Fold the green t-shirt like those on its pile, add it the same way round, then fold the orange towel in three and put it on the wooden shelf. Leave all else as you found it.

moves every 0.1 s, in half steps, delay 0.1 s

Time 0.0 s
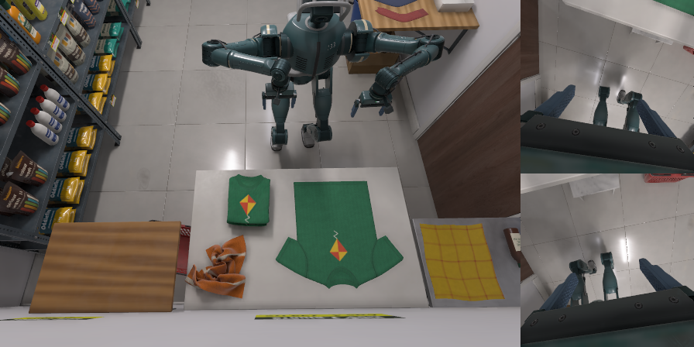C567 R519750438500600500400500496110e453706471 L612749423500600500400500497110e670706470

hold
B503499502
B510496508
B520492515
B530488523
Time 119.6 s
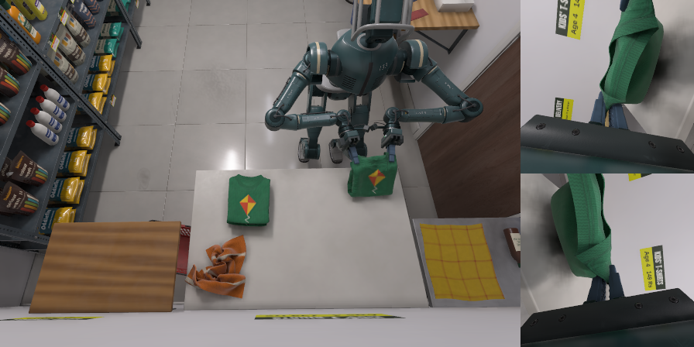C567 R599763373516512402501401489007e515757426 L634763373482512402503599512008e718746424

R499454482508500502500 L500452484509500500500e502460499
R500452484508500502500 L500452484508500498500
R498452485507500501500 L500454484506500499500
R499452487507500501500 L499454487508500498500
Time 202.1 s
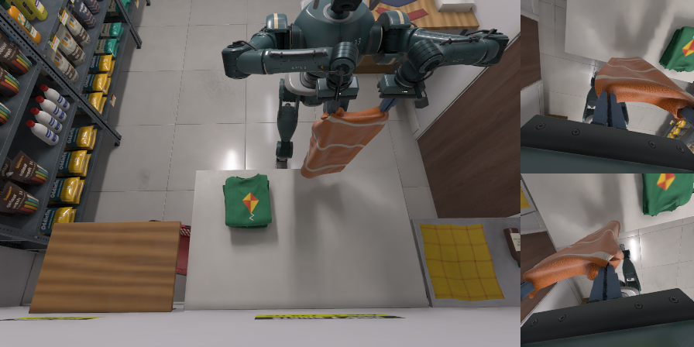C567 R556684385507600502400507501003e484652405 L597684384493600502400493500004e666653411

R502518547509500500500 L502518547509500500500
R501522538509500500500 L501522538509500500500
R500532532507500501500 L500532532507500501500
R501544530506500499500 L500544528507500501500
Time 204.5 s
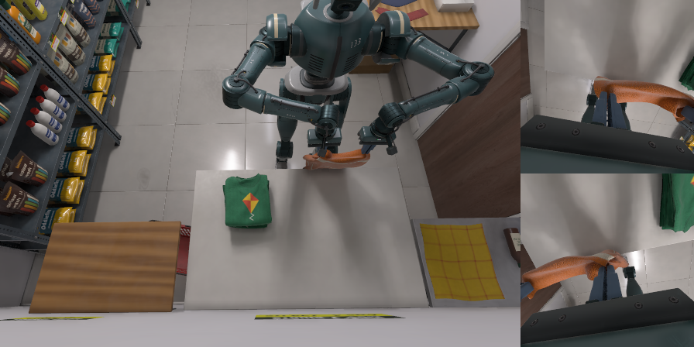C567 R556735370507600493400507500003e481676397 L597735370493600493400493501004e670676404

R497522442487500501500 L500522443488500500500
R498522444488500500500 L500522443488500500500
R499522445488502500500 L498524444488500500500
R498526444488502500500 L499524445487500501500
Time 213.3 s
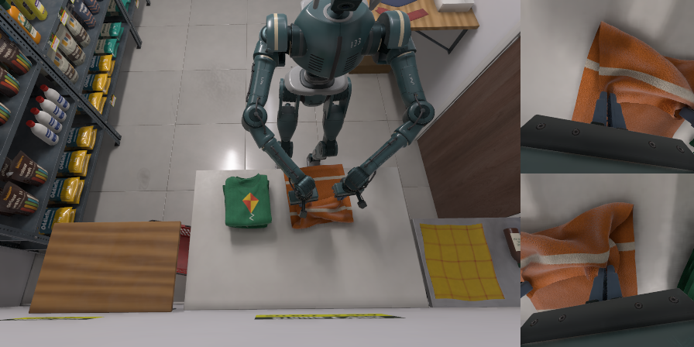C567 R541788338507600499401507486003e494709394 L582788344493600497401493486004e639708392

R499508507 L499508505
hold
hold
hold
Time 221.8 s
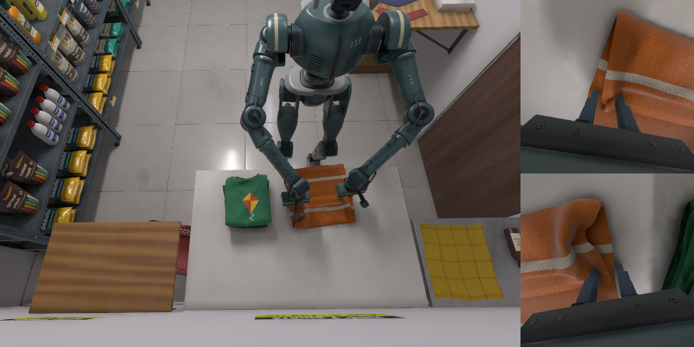C567 R532793338498600500401498486031e492711395 L590793347503600500401503486031e640710393

R481504499499500507500 L514504501501500495500
R486504499 L512504500
hold
hold
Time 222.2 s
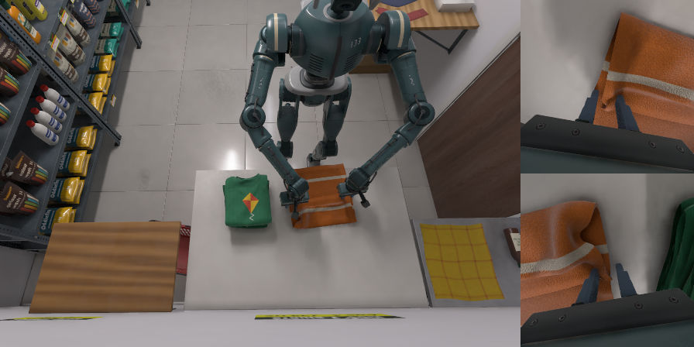C567 R530792338496600499401496486030e492710395 L591793347505600500401505486031e641710393

hold
R492504502 L505502501
R492504507 L506504503
R494504510 L505504504
R494504510 L506502506501500497500
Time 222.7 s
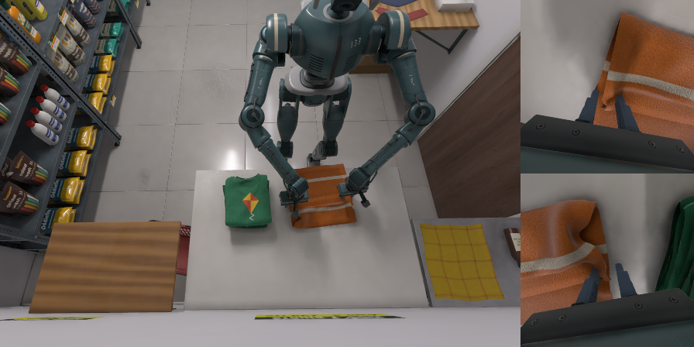C567 R530792339496600499401496486030e491710395 L592793347505600500401505486031e641710393

R493504511 L506504506
R493504511 L506504506
R494504510500500504500 L506502506
R494504510 L506502506
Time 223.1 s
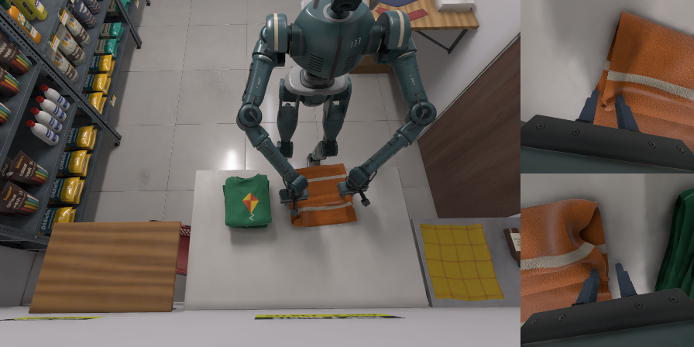C567 R530792341495600499401495486030e489710396 L592793348505600500401505486031e642710393

hold
hold
L503504501
R495504503
hold
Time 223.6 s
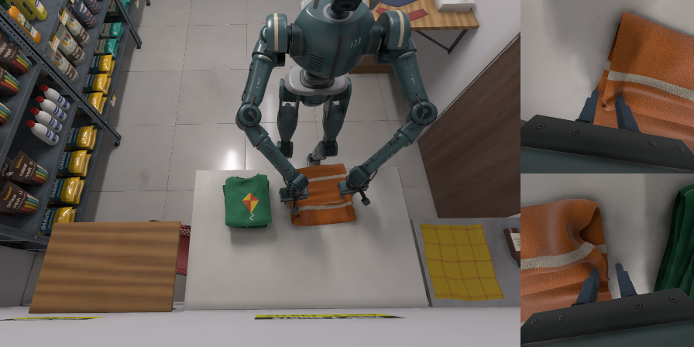C567 R530792342495600499401494486030e488709396 L592793349505600500401505486031e643710394

R494504501
R496498500 L503496501
R496488500503502501500 L501488502
R497478502502502499500 L500478500
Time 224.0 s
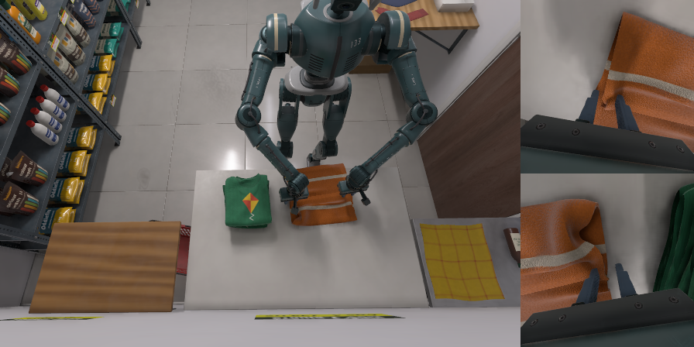C567 R529792342494600499401494486030e488709396 L592792349505600501401505486030e643709393

R501470502501500497500 L496470500501502502500
R507472508501500497500 L493472508
R509480516 L494480517501500502500
R511488531499500498500 L491488533
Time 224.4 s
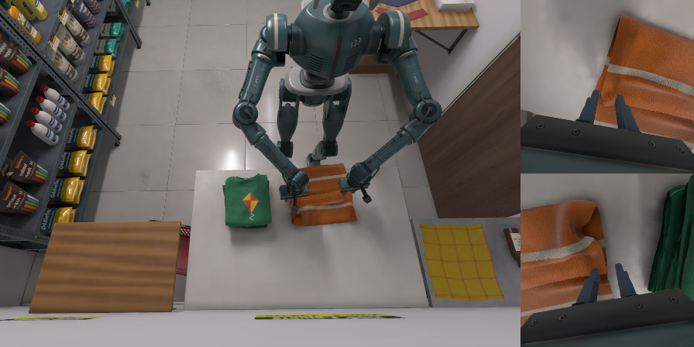C567 R530786344496600500401496487030e486707396 L592787350505600501401505487030e645707393

R512492546501500497500 L489492545499500503500
R514496552 L488494553
R514498552501500497500e477492508 L488496553e518492504
R515504551 L492502551501500502500e513492502
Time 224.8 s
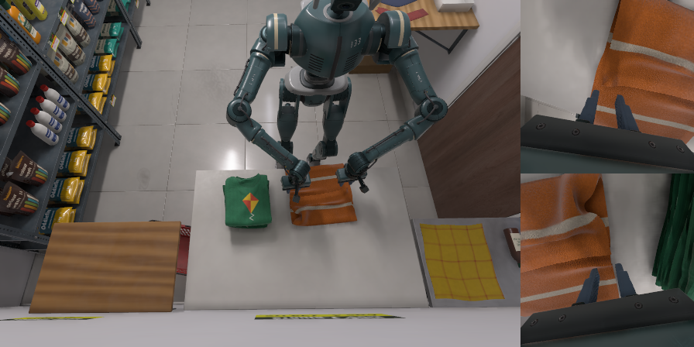C567 R533784354497600500401497487030e480705398 L589785361503600501401503487030e649706394

R514508549 L492508551
R515516547501500497500 L492514551501500502500
R512520541 L492518543
R506524531 L494520531499500503500
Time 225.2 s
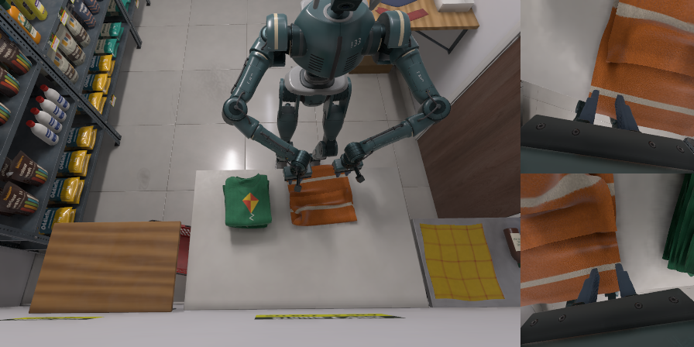C567 R536787364499600500401499487030e476705400 L587787372502600501401502487030e652705395

R504528519 L497524520
R501526511 L500524512
R501520506 L499522505
R500512504 L499514503
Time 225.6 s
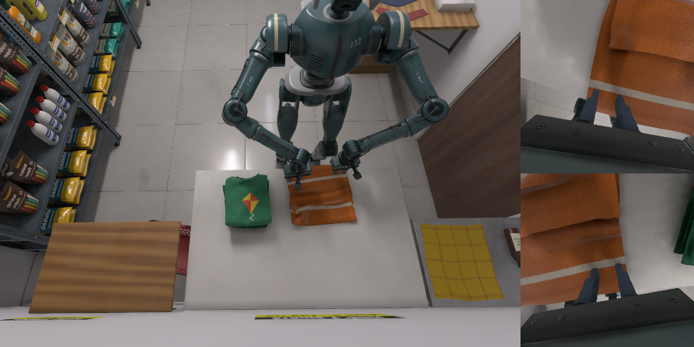C567 R536792368499600500401499487030e476708401 L587792375501600500401501487030e653708396

hold
hold
hold
R502504499 L499502498
R503508498499498498500 L499508498
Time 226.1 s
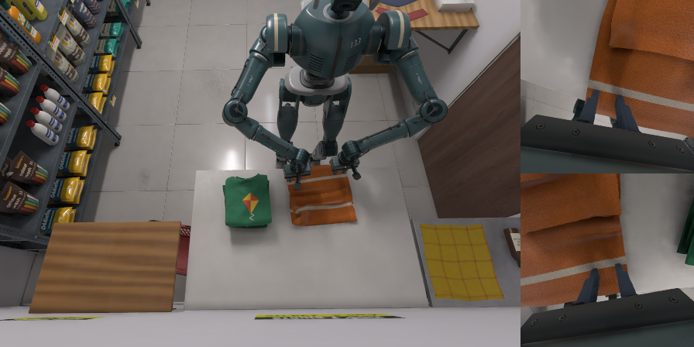C567 R536793369499600500401499487030e476709401 L587793376501600500401501487030e653710396

R503510498 L499510498498498501500
R502508499
R503504501 L502504499500502500500
R503504505502502499500 L503504501
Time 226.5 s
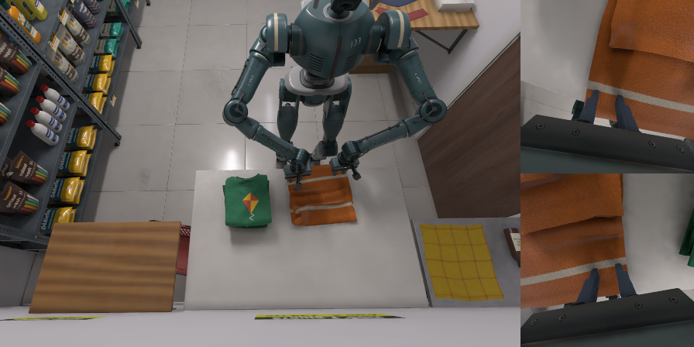C567 R537794369500600500401500486030e476710401 L586794376501600500401500486030e652710397

R506504510502504499500 L505504501500504500500
R508504514500506500500 L511504503500506500500
R510504517500508500500 L514502504502508499500
R510504522500510500500 L515502505502508499500
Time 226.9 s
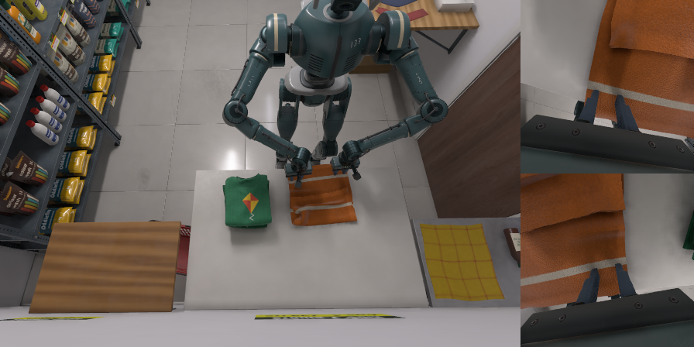C567 R538794370500600500401500490030e476710401 L588794376500600500401500490030e653710397

R511504524500510500500 L515504505500508500500
R511504524502508499500 L514504504500510500500
R510504522503508501500 L514502504500510500500
R511504519501508502500 L512502505502508499500
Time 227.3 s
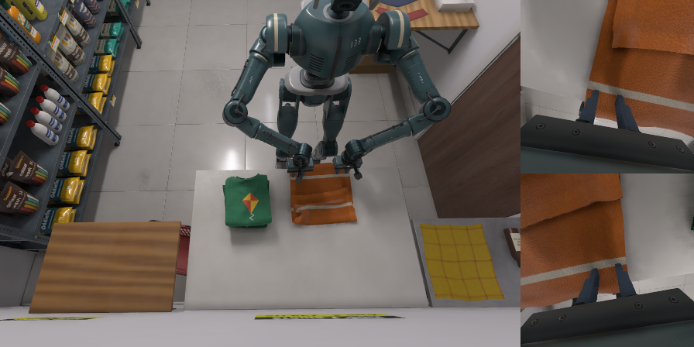C567 R540794375500600500400500496030e476711401 L590794377500600500400500497030e656709398

R509504516500506500500 L509504504
R504504511502504499500 L508504502499504498500
R502504508 L506504503
hold
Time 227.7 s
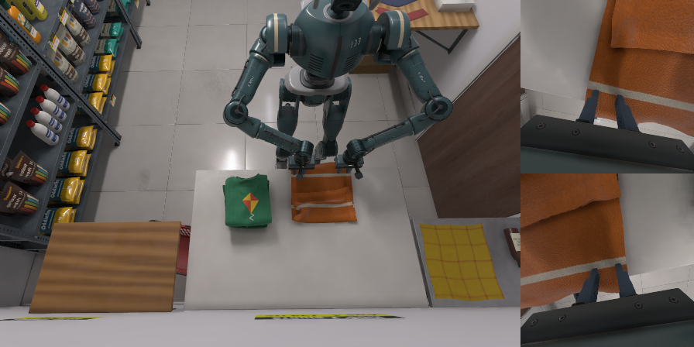C567 R542794378500600500400500500030e476711401 L592794377500600499400500500030e657709398

hold
hold
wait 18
R498494501498498501500 L503494501499502498500
R499486503496496505500 L503484501498504497500
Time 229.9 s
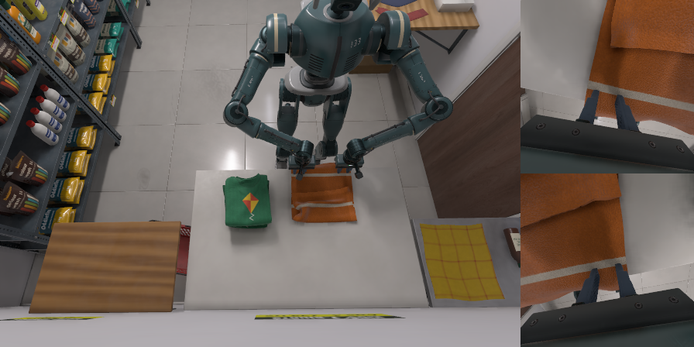C567 R542793378500600500400500500030e476711401 L592794378501600499400501501030e658709398

R500478500492492507500 L500476500494508494500
R502472499491490508500 L500472500489510493500
R500472500486486512500 L502472499484514488500
R500476500484482516500 L502474499482518485500
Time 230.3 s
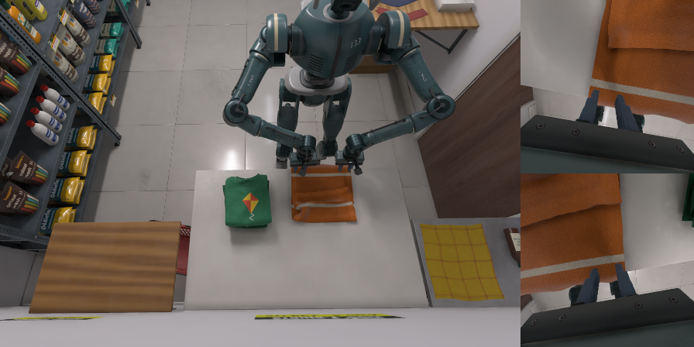C567 R542788378495600493400494494030e477709401 L592789378505600493400506507030e657706398

R497480499482480517500 L499478498481520483500
R496482498481480515500 L500482500482520485500
R497488499483482514500 L502486499483518487500
R497494499486486512500 L502492499486516487500
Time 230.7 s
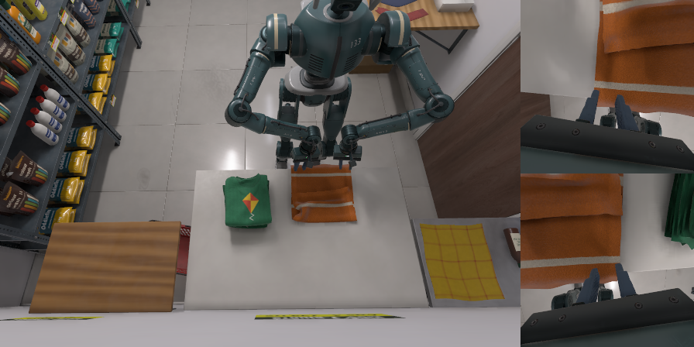C567 R541784378485596478404481481030e479705398 L592784378515596478404520520030e654702395

R499498498490488510500 L501496497490512490500
R499498498492492507500 L499498498493508495500
L502500499496504498500e494492497
hold
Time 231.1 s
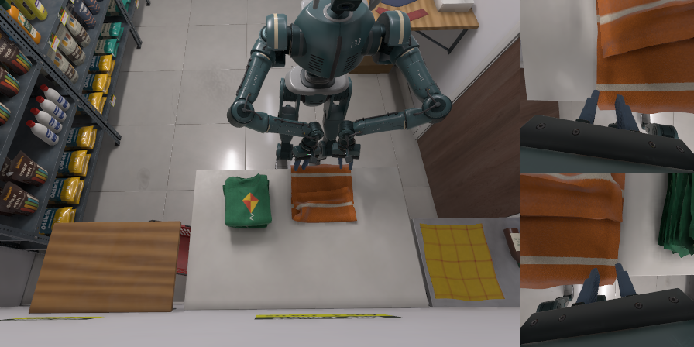C567 R541783378481593469407473475030e482705397 L593783377519593469407527526030e651701394

hold
hold
B496499500
B484499500
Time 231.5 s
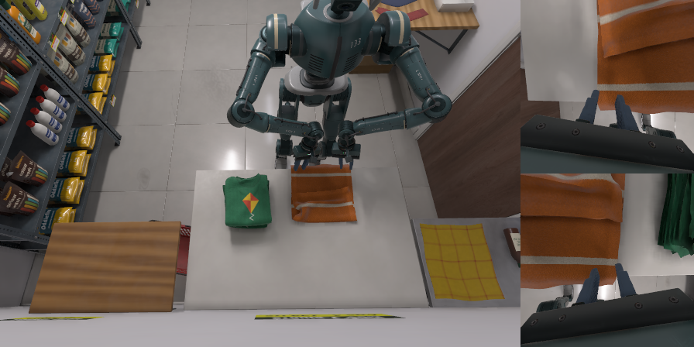C567 R541783378481593469407473475030e482705397 L593783377519593469407528526030e651700394

B468498499
R500498504498500501500 B456498499
B450497499
B453497499
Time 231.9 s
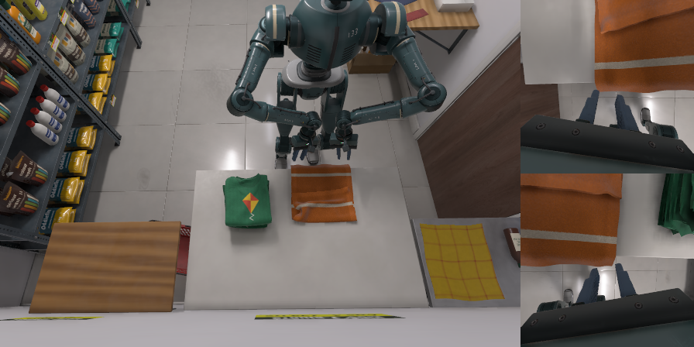C567 R540783393481593469407473476030e481705409 L592783392519593469408528526030e650700406

B462498499
B477499500
hold
R500502496
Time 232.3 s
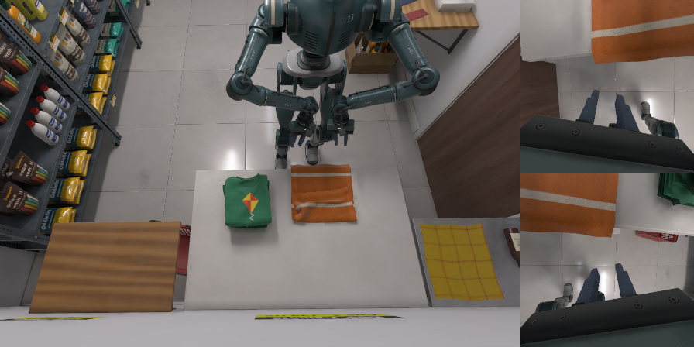C567 R539783408481593469407472476030e480705426 L591783407519593469408528526030e649700423

hold
hold
hold
hold
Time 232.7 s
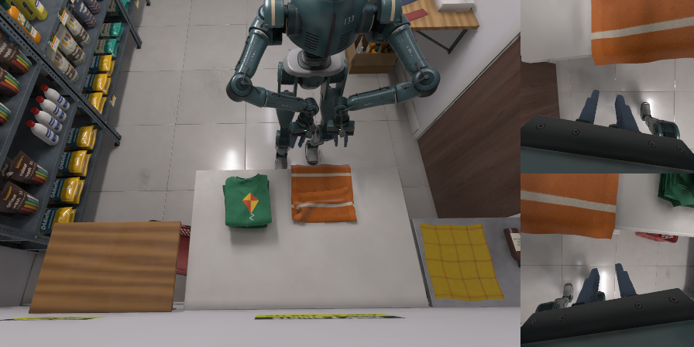C567 R539783406481593469407473476030e480705426 L591783406519593469408528526030e649700422

hold
R500500500497498502526 L500500500496502498526
R502500499494494506500 L501502497493506495500
R502502496491488508500 L501502497491510492500
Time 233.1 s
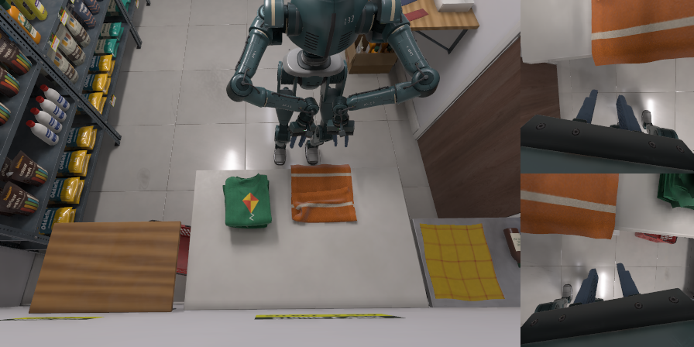C567 R539783406480592467408471475039e480705426 L591783406520592467408529527040e648700422

R503504494488486511500 L502504496487514489500
R503506494485484513500 L501504495484518488500
R503504494481482515500 L501504495482518485500
R503504494481480515500 L503504494482518485500
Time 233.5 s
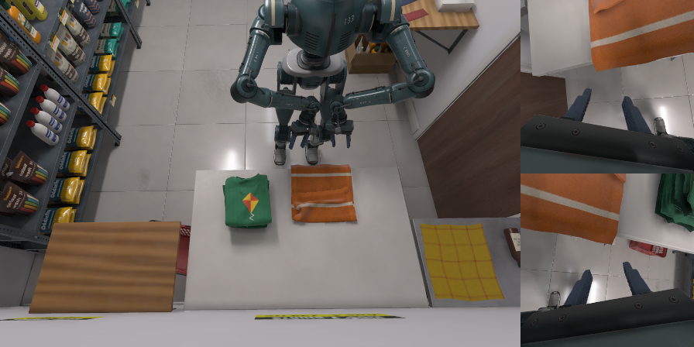C567 R540784405476586456414460468056e485705424 L591784405523586455415540534056e645700421

R503506494482480517500 L503506494480520486500
R504506495482480517500 L503506494479520484500
R504506495481482515500 L501506495482518485500
R501506495481482515500 L501506495482518485500
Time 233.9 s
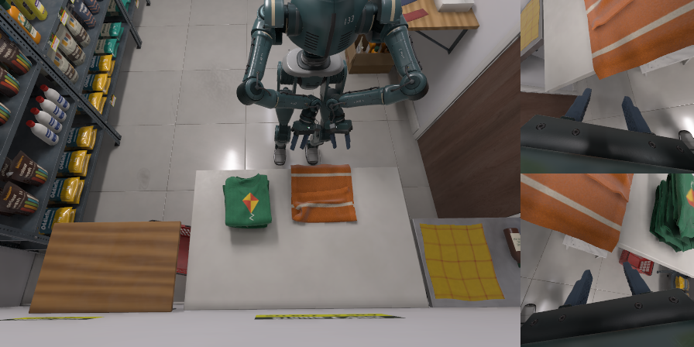C567 R541785404474576440425445463056e491707423 L592785403525576440426555538056e639702420

R501506495482480517500e531502494 L501506495479520484500e488526502
R501506495482480517500 L501506495480520486500
R503504494481482515500 L502506496482518485500e491528505
R501506495483480514500e515520503 L500506496482518485500e495534507
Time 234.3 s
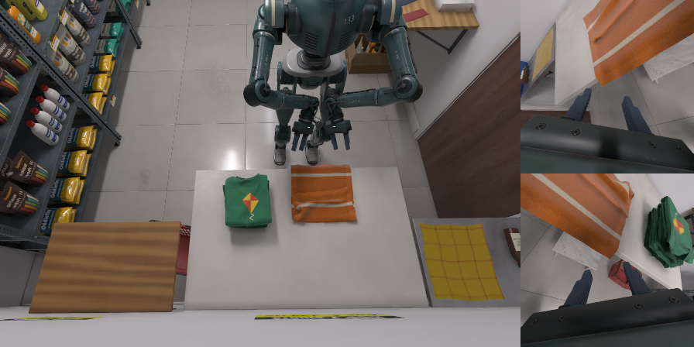C567 R541787403476563426438431462056e497708422 L592787402523563426439569539056e636706420

R501506495483480514500e502528508 L500508496480520486500e500536509
R500508496482482517500e499534510 L501508495480520486500e501534511
R500508496482482517500e500534512 L501506495481518483500e504532511
R500508496482480517500e497530511 L501506495481518483500e504532511
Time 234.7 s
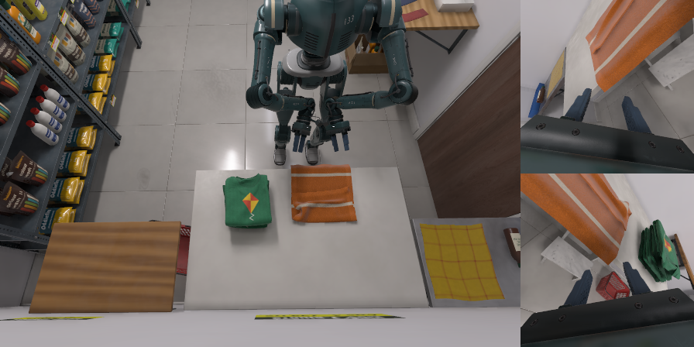C567 R541788401480549415453419464056e499714423 L592788401518549415453581536056e635713422

R500506496481480515500e495530512 L500508496482520485500e504530511
R500508496481480515500e494530513 L500508496480520486500e507528512
R500508496481482515500e492526514 L500508496480520486500e508526514
R500508496482482517500e492526514 L501508497482520485500e510526513
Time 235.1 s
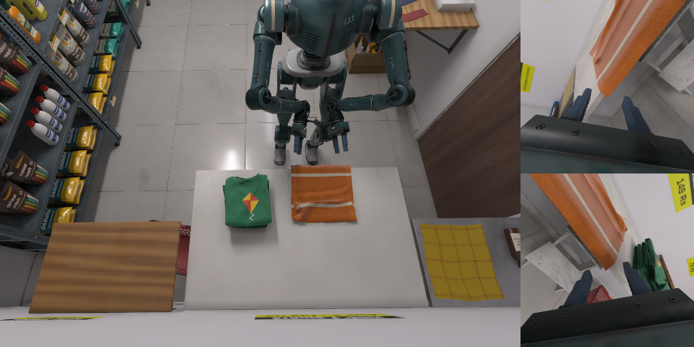C567 R541790400489534407468410471056e498720426 L592790400510534406469590530056e636720425

R500508496482480517500e490524515 L502508496482518485500e510524513
R500510496481480515500e489524513 L501510495482518485500e511524515
R500508496481480515500e490522515 L500510496482520485500e511524515
R501510497482480517500e487522514 L500510496480520486500e513522515
